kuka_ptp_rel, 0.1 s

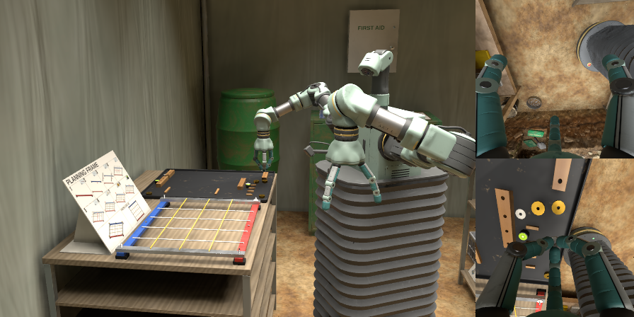R joints 52 111 -78 96 -101 77 9, 203 -666 97, 0 0 -100, -70 72 0, 7, tips 0 -11 146, 10 5 146, -10 6 146. L joints 119 72 -91 107 -132 148 -111, 383 416 328, 0 0 -100, 0 -100 0, 142, tips 0 82 147, 71 -41 147, -71 -41 147. Torso joints 356. Base. Camera 981 1462 743, -28 -92 -26, -95 30 -2

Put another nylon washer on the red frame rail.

R: PTP_REL {A1 -0.05, A2 -0.01, A3 0.31, A4 1.33, A5 -0.58, A6 0.00, A7 1.50}
R: GRIP(0.0)
